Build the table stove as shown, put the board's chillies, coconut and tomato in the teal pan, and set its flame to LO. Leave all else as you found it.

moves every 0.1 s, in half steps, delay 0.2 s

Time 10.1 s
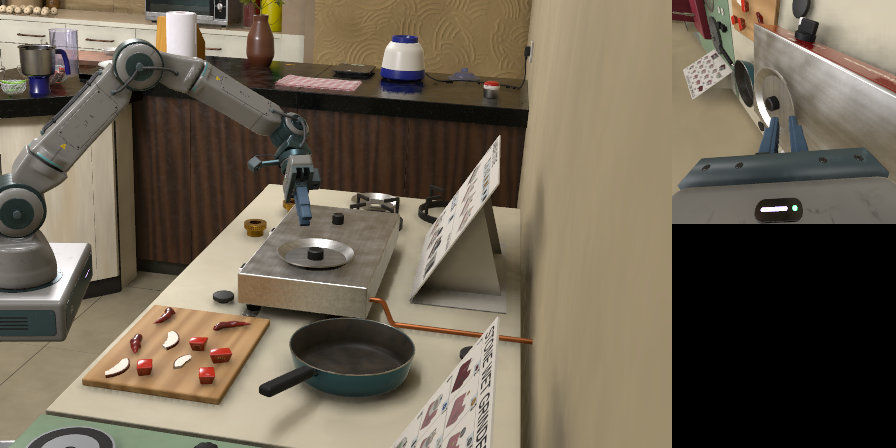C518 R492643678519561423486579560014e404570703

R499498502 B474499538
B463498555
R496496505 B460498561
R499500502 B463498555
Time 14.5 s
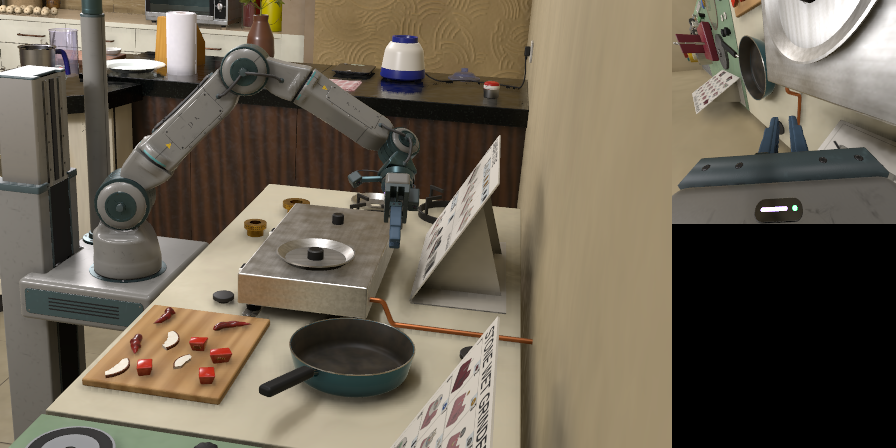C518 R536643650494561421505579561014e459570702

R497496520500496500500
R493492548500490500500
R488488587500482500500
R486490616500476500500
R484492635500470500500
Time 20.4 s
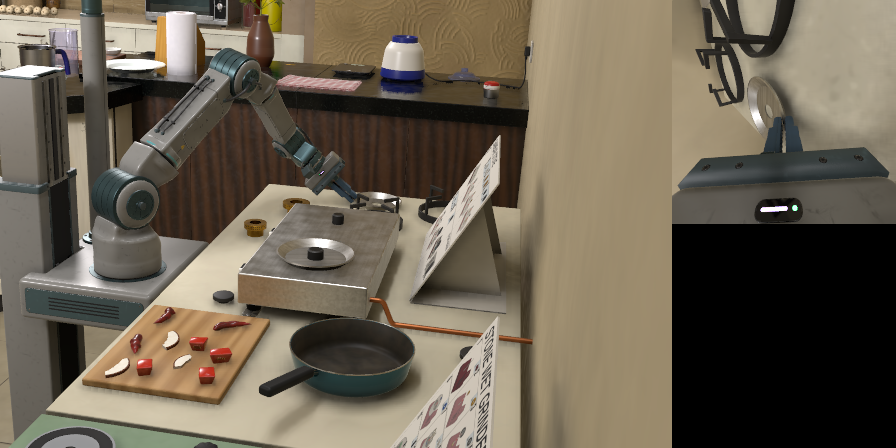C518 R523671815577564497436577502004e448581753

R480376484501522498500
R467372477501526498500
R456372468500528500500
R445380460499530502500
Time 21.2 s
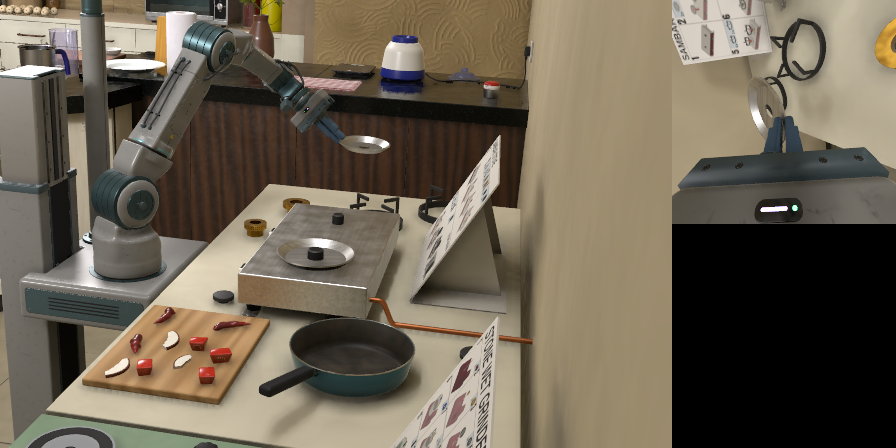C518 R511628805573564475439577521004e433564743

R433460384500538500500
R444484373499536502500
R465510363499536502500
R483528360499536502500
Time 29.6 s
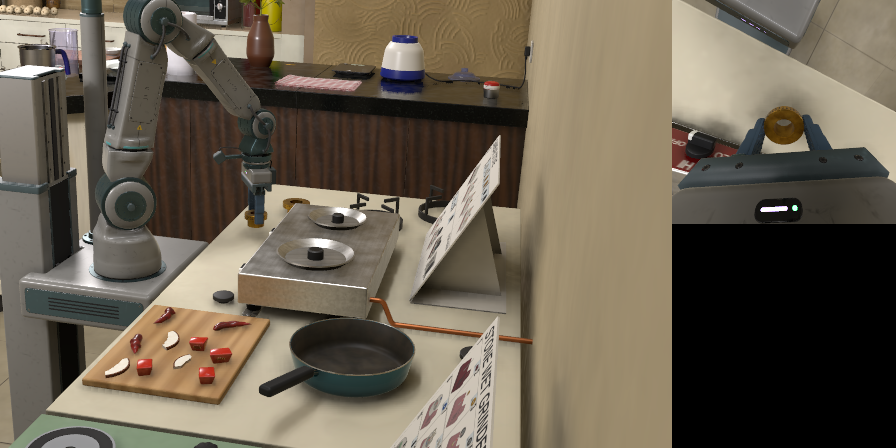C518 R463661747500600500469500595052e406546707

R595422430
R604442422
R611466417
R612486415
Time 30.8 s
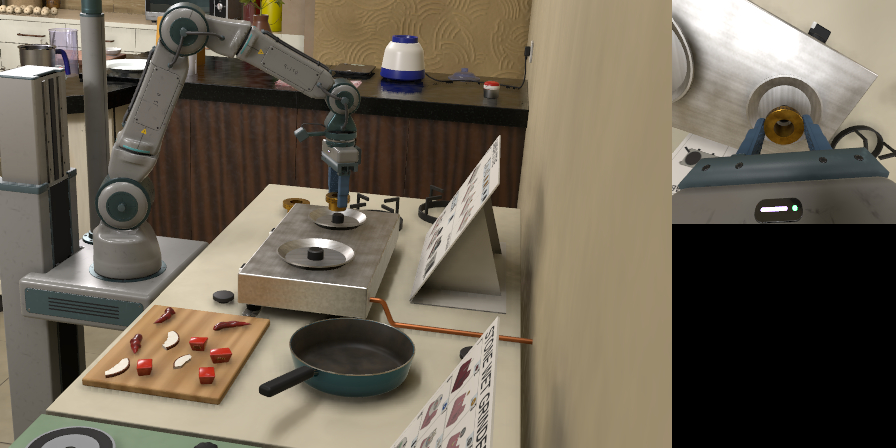C518 R509643713500600500469500595052e428551704

hold
hold
R499504502
R499512504502500501500
R499518504
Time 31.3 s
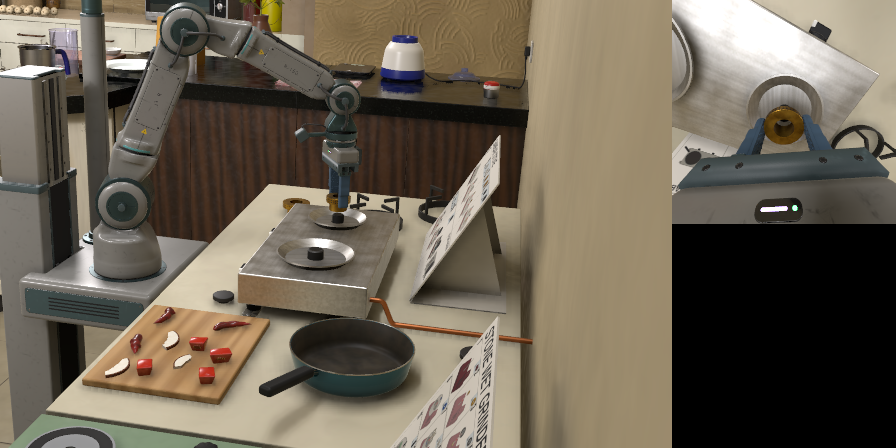C518 R509643713500600500469500595052e428551704

R499518502
R499518502
R500520500
R499522502
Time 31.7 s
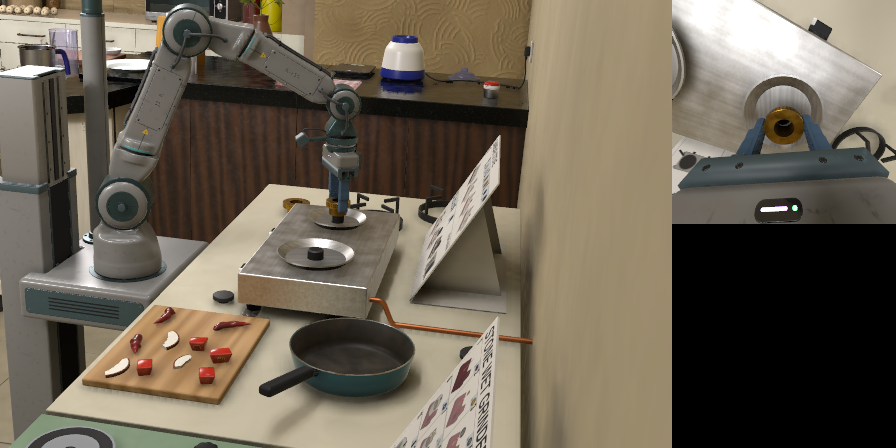C518 R509646713500600500469500595052e430552704

R499518502
hold
hold
hold
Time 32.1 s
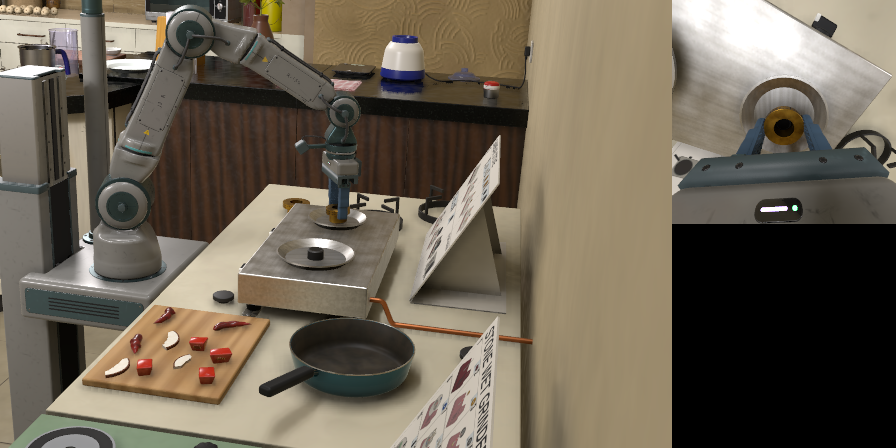C518 R509650713500600500469500595052e431552704

R499502502500500500515
R500498500
R500484500
R499466502
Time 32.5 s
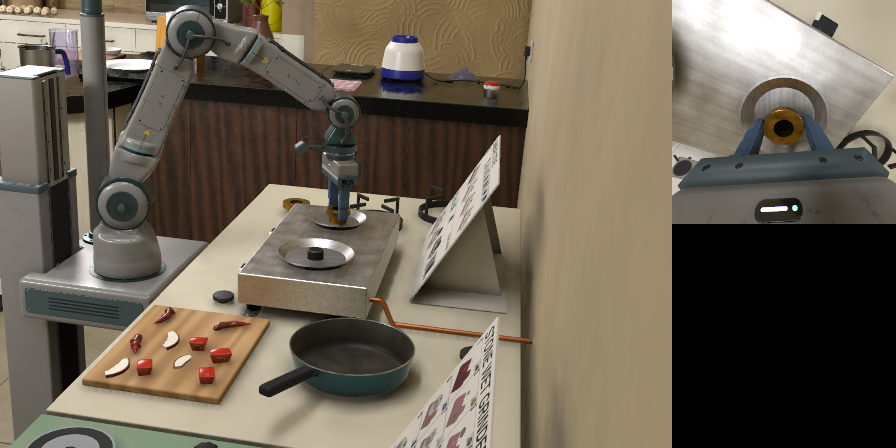C518 R509650713500600500469500595067e431552704

R494458518
R489460540
R477470576
R466478605500500500525
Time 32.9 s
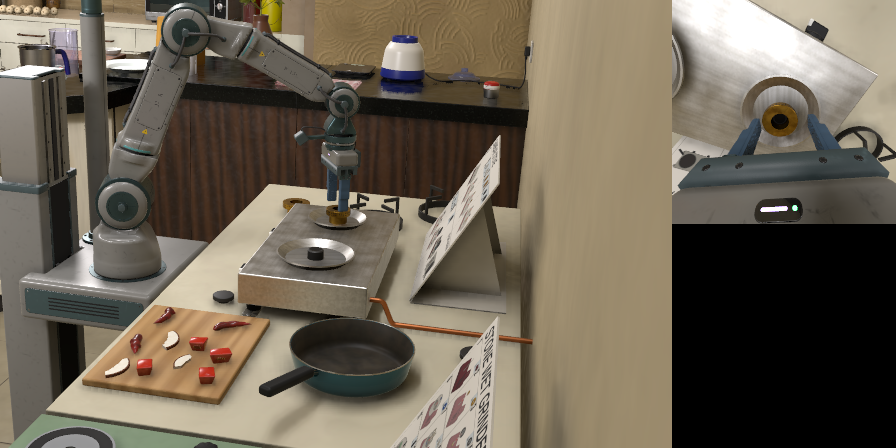C518 R508643717500600500469500595067e428551705

R460490626
R460500629
R459514628
R459522628
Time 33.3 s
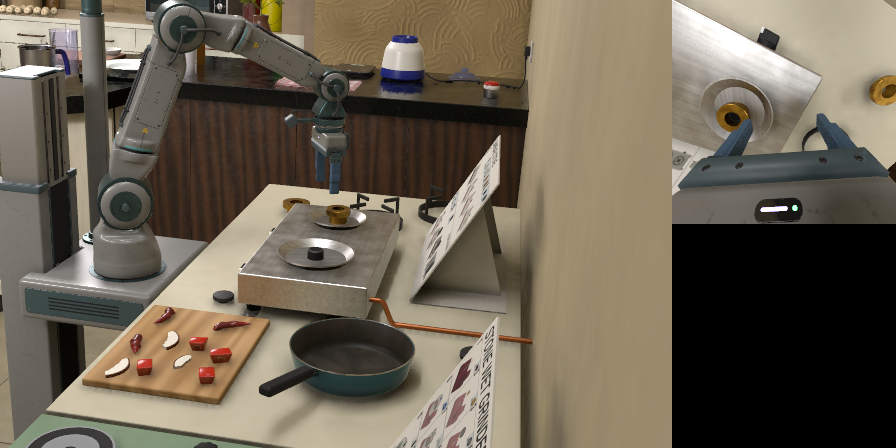C518 R502640737500600500469500595092e425550708

R460532626
R461540624
R462550620
R463556616
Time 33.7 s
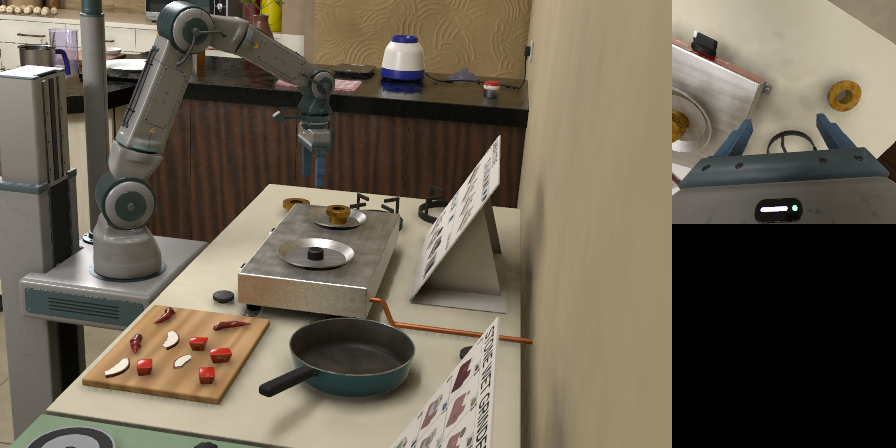C518 R493647766500600500469500595092e428553718

R466558603
R472554587
R482540559
R489526537
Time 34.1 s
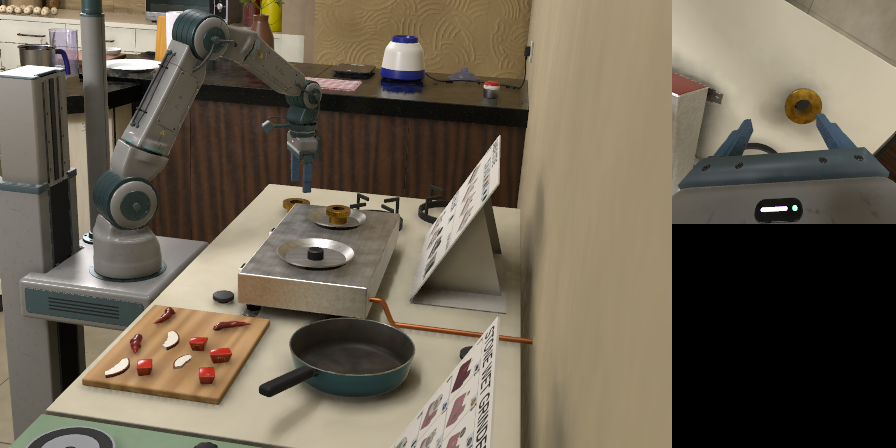C518 R486658787500600499469500595092e434558729

R495512516
hold
hold
hold
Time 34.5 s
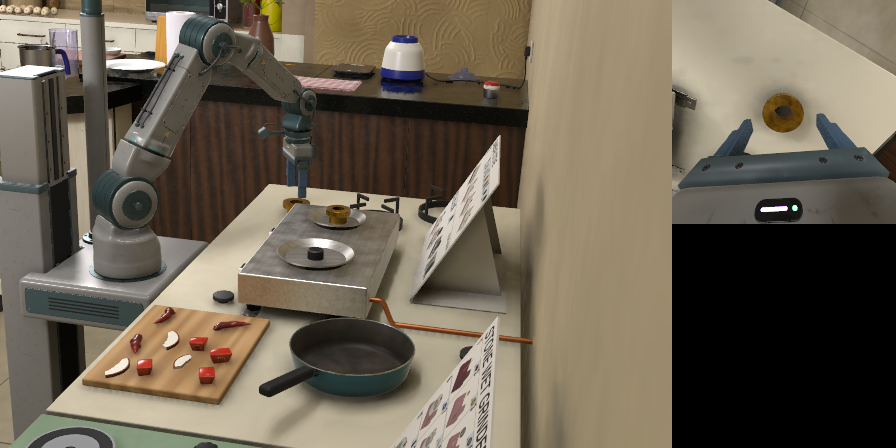C518 R484662792500600500469500595092e435560732

hold
R500512500
R500526497
R500540497
R501544498
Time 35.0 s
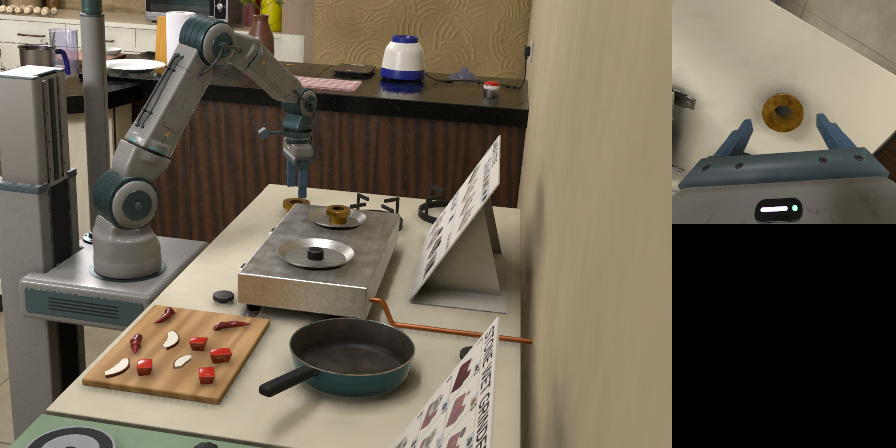C518 R484662792500600500469500595092e436560733

R501540498
R501528498
R501514498
R500504500
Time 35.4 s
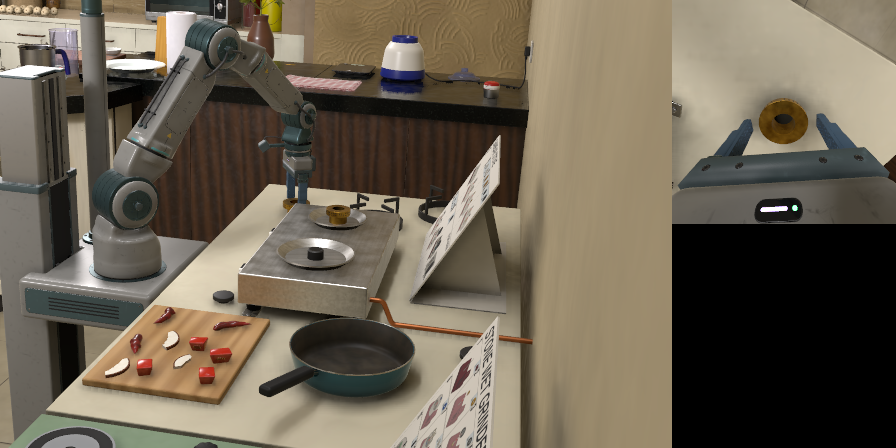C518 R484671791500600500469500595092e438563735

hold
R500498500500500500460
R500500500500500500460
R500500500500500500460
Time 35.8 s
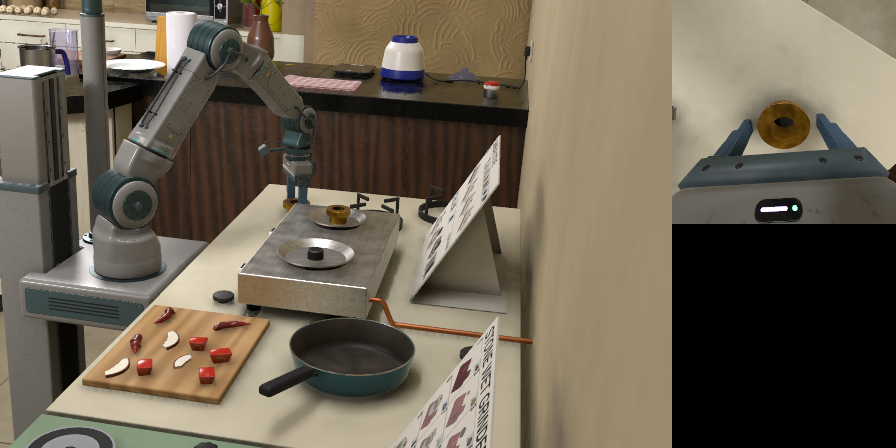C518 R484672791500600500469500595092e439563735

R500500500500500500460
R500500500500500500490
R500500500500500500490
R500500500500500500490
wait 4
R498480499
R501458493
R503432467500502500500
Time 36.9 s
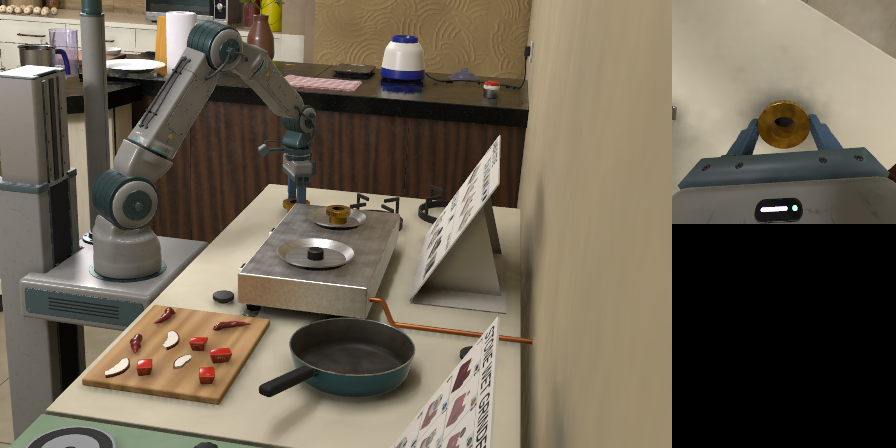C518 R485672791500600500469500595070e439563735

R506418437500504500500
R508414405500506500500
R510418386500506500500
R512430375500506500500
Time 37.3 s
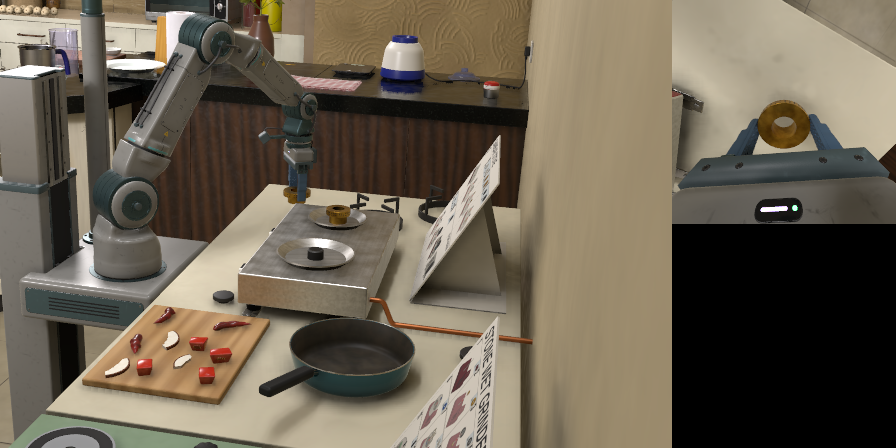C518 R485659783500600500471500596070e431556725

R513438370499508502500
R513448366499508502500
R513456363499508502500
R513464360498508499500
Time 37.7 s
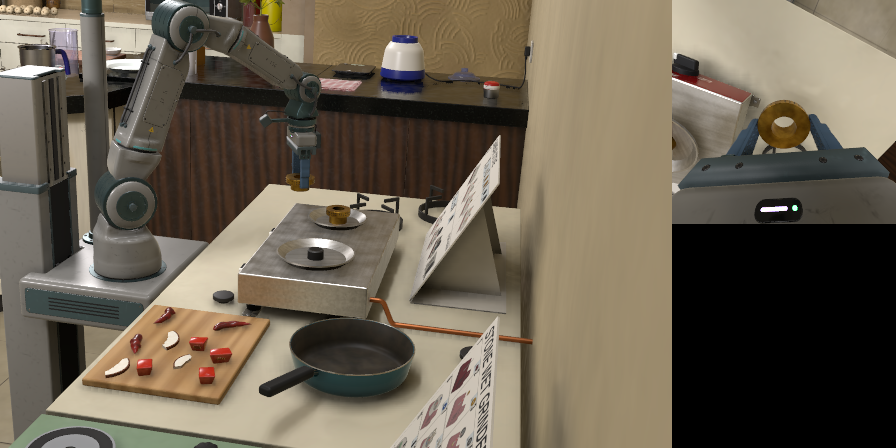C518 R488645758500600500475500597070e420549712

R514470359498510499500
R512476357497510500500
R514482356499510502500
R514490356500508500500
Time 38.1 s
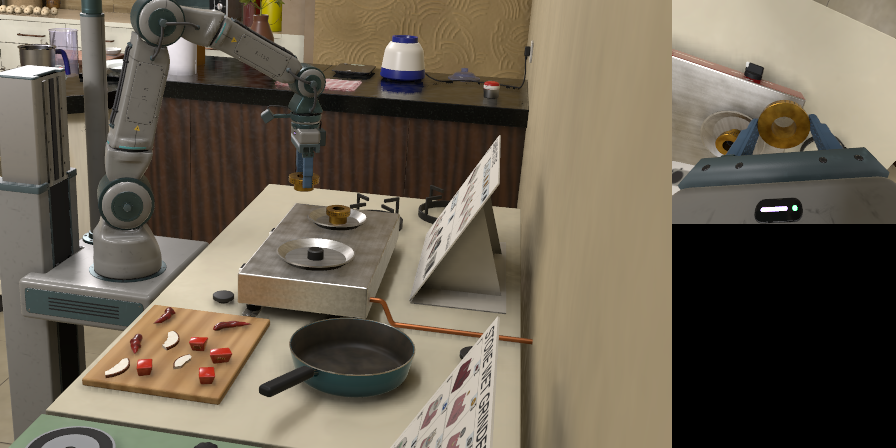C518 R490639733500600500480500598070e413547706

R514498356500508500500
R512504357498508499500
R514510359497508500500
R514516359497508500500
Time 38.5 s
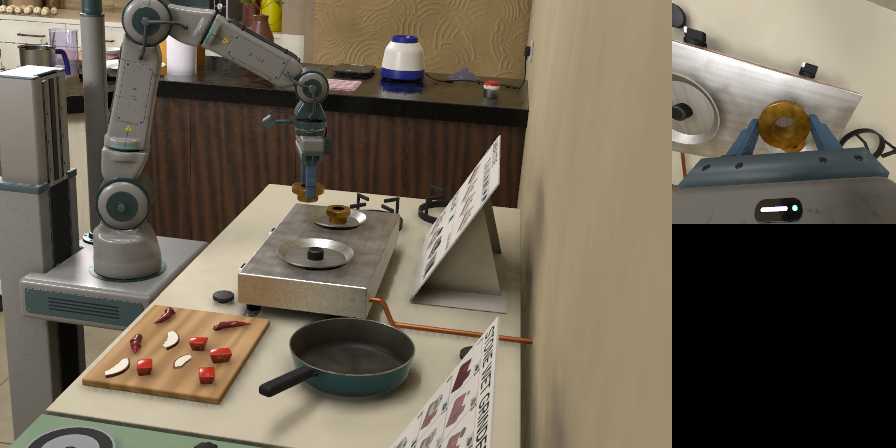C518 R493636704500600501486499599070e411547701

R514520359500508500500
R513522370500506500500
R510520386498504499500
R508516418
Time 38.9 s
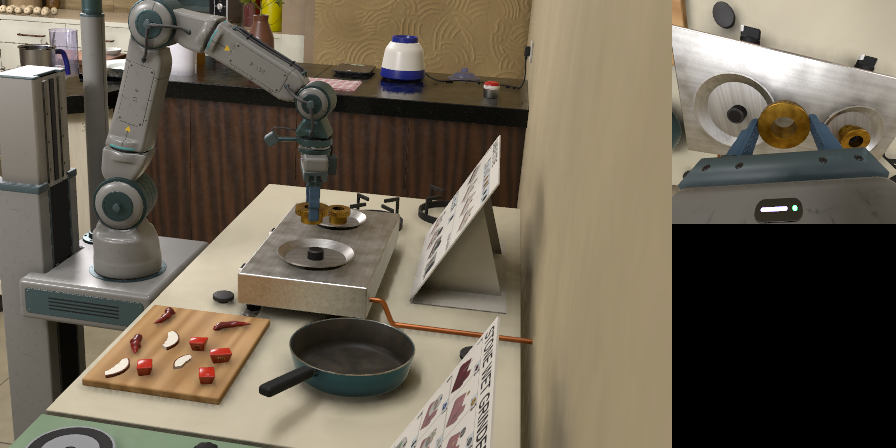C518 R496640676500600500492500600070e417548697

R505508448498502499500
R503502477
R501500493
hold
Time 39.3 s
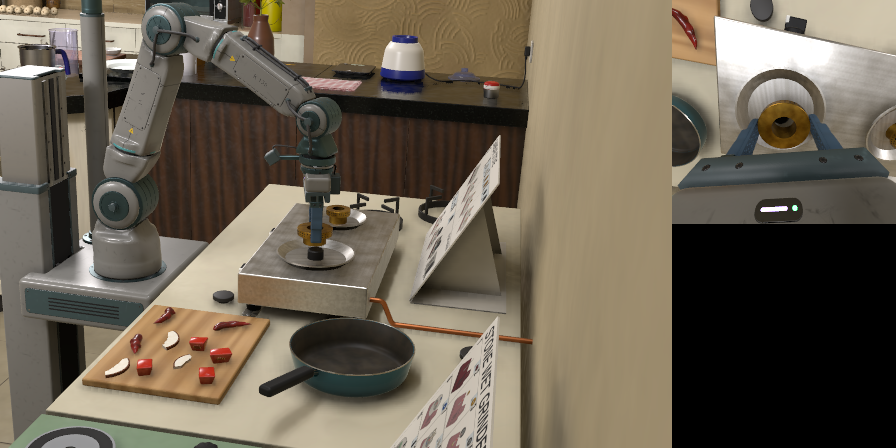C518 R497643658500600500494500600070e424550693

hold
hold
R502504501
R504510501502500501500
R504516501
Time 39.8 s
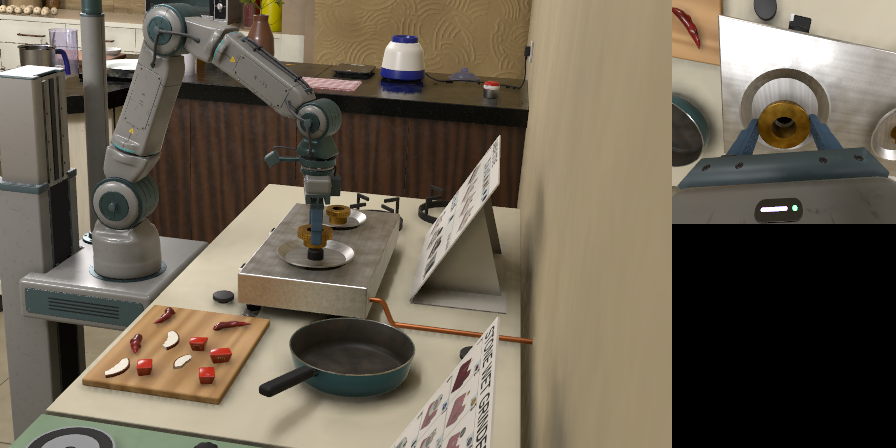C518 R497643657500600500494500600070e424550692

R502518501
R499520502
R499518502
R500518500
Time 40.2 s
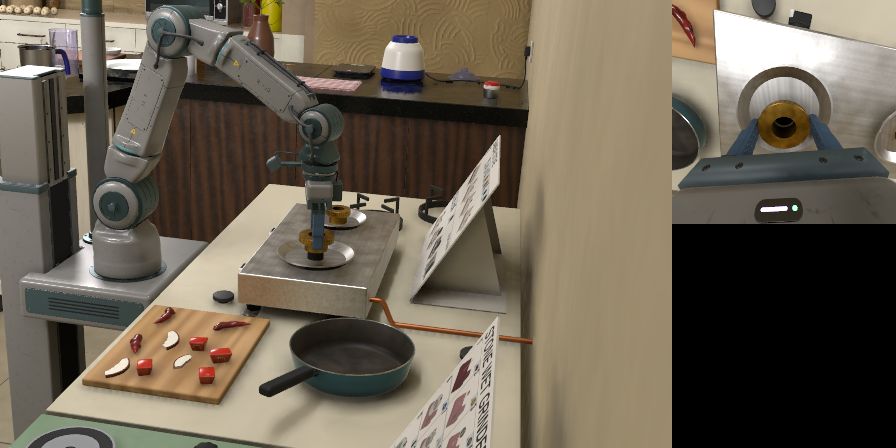C518 R498646657500600501494499600070e426551692

R500514500
R500508500
R500502500
hold
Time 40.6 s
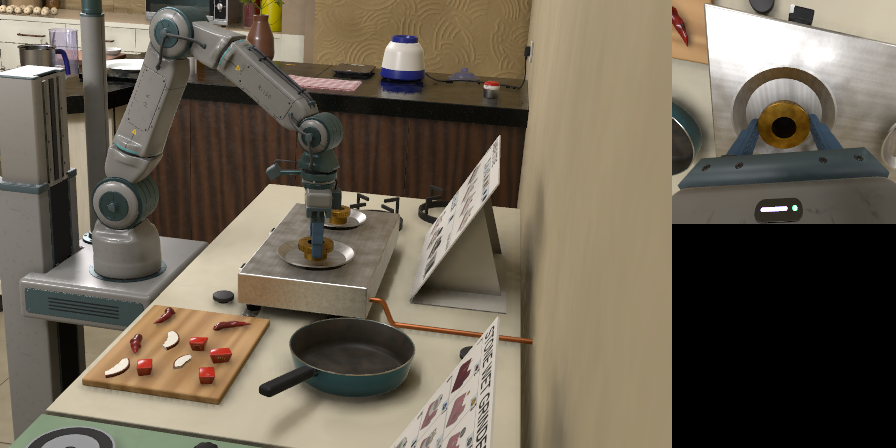C518 R498650657500600501494499600070e428552692

hold
R500502500500500500513
R500498500
R500484500
R501470498
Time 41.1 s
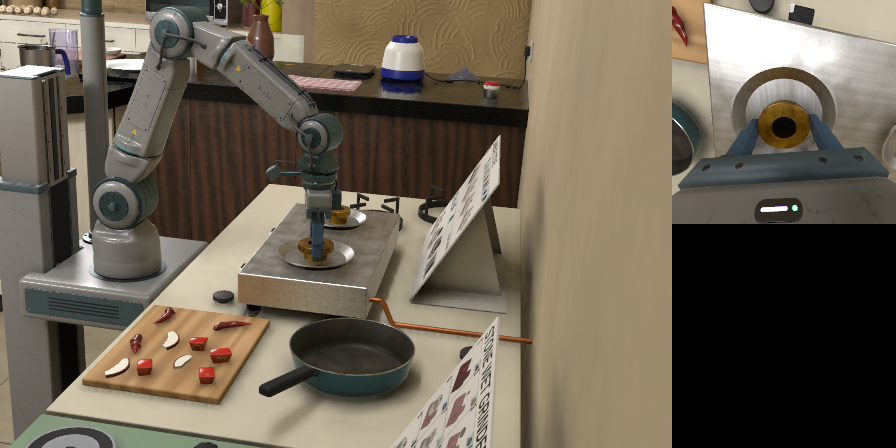C518 R498650657500600501494499600083e428552692

R510464490500502497500
R527470478501504496500
R556480455501510493500e541518489
R580492433499514489497
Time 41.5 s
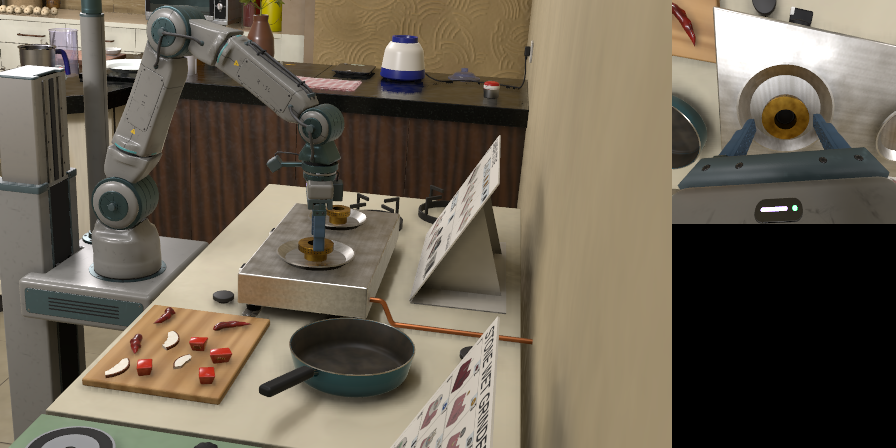C518 R499645656501600500495500600083e426551692

R597506421500518484500
R601514414499520482500
R602522412499522479500
R602528415496524476500
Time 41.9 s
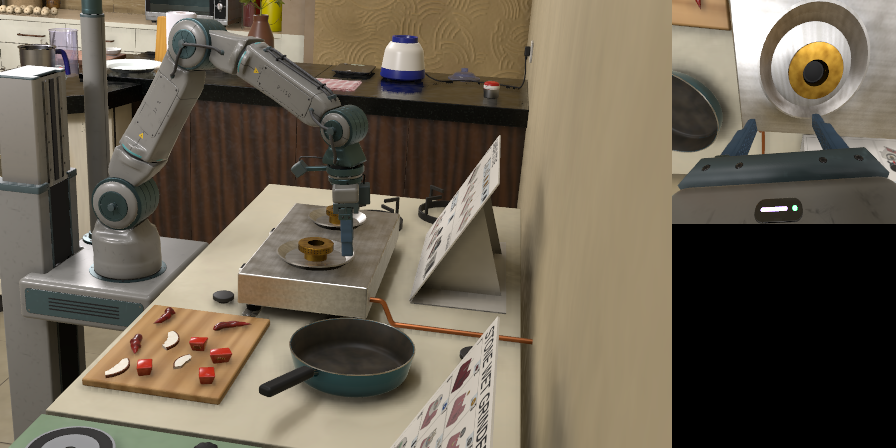C518 R518644640510599500507499600080e441559686

R601532416496524476500
R599536415494524478500
R601540414493524477500
R599542415493524477500
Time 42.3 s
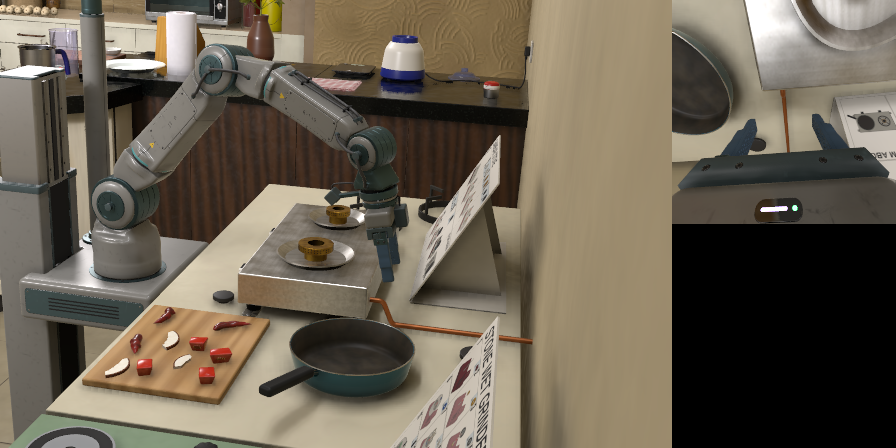C518 R538650623524597495523500597080e455571676

R596542415492524478500
R594544416492522481500
R586540425492518484500
R575532434495514486500
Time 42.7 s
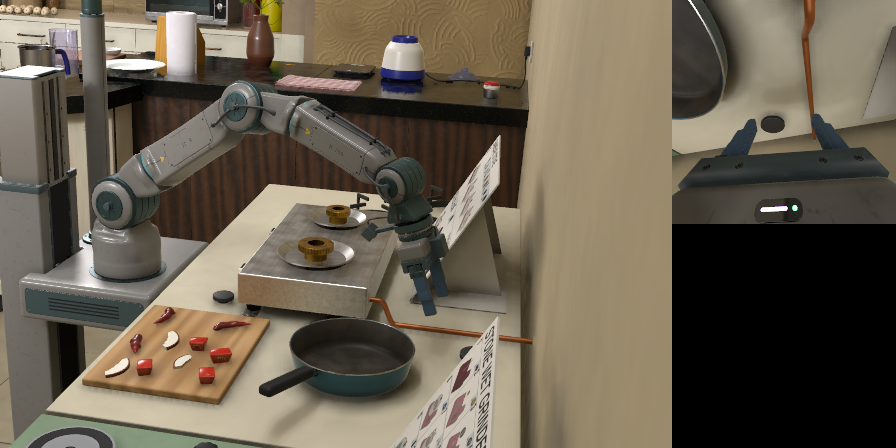C518 R558659607535592485538500592080e468588667

R553520452496508489500
R532512469498506493500
R515504487
hold
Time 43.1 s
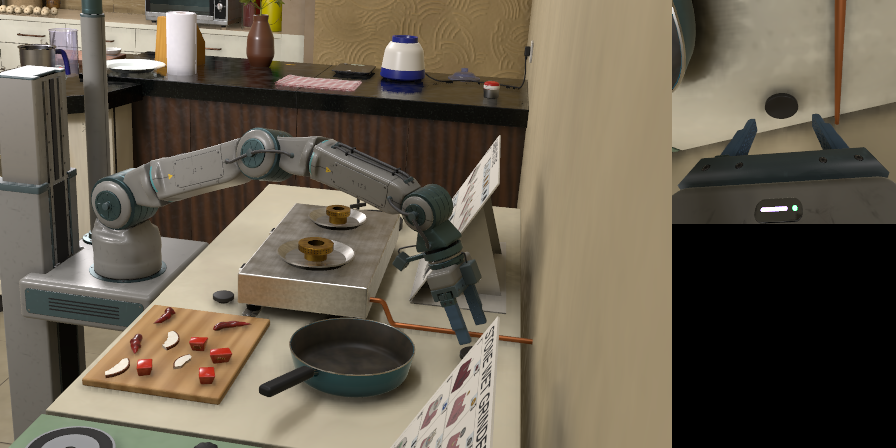C518 R569664597540590481544500590080e474603660

hold
hold
hold
R505518497
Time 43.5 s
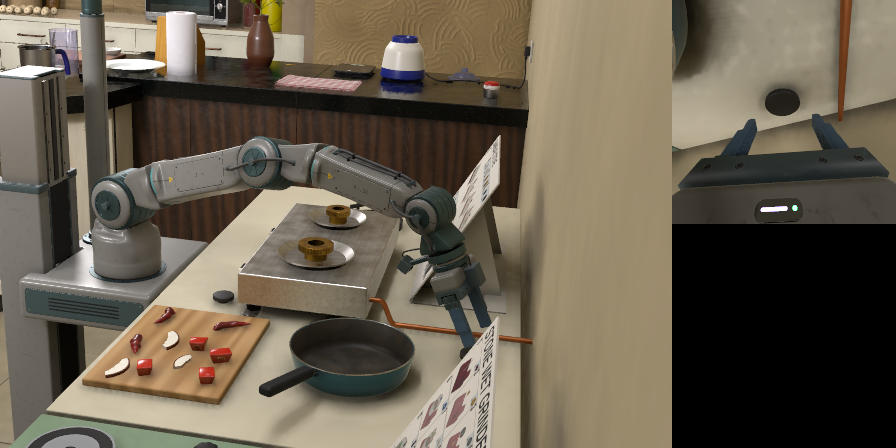C518 R570664596541589480545500589080e475607659

R507538495
R507550495
R504538498
R501522498
hold
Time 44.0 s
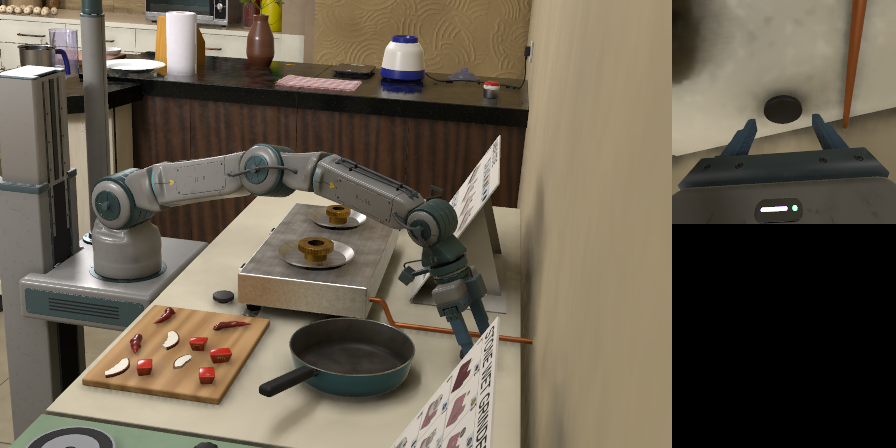C518 R571670595540589480545500589080e476611658

hold
R500498500500500500460
R500500500500500500460
R500500500500500500460
